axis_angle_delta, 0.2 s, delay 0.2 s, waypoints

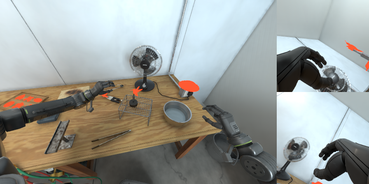R 434 -257 1012, 78 45 -44, 45 11 89, 30, tips 13 19 104, 20 61 105, 5 61 105, -8 34 55, -18 32 50. L 549 239 1012, 69 -65 -32, -3 41 -91, 34, tips 13 -16 104, 20 -62 105, 5 -63 105, -8 -34 56, -18 -33 50. Base. Head 9 41. Camera 135 13 1368, 74 11 -66, 15 -99 0

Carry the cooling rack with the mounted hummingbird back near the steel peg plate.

right position: 2.2 7.9 -0.1; rotation: -0.52 -0.64 0.57 19.5; gripper: 3.4; thumb: 0.0 -0.3 0.1; index: 0.0 0.1 0.0; middle: 0.0 0.1 0.0; ring: 0.0 -0.1 0.0; little: 0.0 0.0 0.0
left position: 0.0 -0.5 -2.4; gripper: 3.4; thumb: 0.0 0.1 0.0; index: 0.0 0.0 0.0; middle: 0.0 0.0 0.0; ring: 0.0 0.0 0.0; little: 0.0 0.0 0.0
base: 0.0 0.0 -0.1
head: -0.1 0.0
